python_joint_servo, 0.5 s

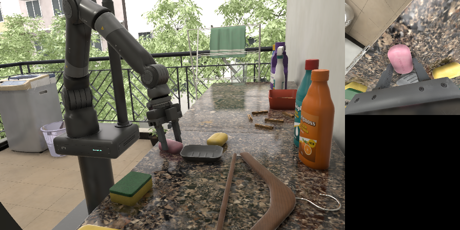R joints -52 27 16 106 -15 34 13, 306 539 28, 11 22 -97, -90 44 -1, 54. Camera 1060 808 352, -91 -31 -28, -30 95 -7
arm.servo_j([-0.904, 0.477, 0.286, 1.858, -0.258, 0.590, 0.228])
arm.gripper.move(0.054)

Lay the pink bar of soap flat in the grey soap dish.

arm.servo_j([-0.866, 0.464, 0.339, 1.747, -0.221, 0.718, 0.106])
arm.gripper.move(0.048)
